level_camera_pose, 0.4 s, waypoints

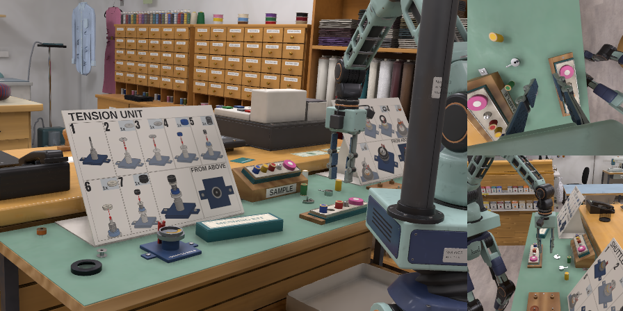R 316 320 1468, 0 100 0, 68 0 -73, 40. Base. Camera 410, 1 19 98, 100 -5 0
R579580617500600500568500427040 B500500500

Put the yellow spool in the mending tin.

R586583655500600500568500427040
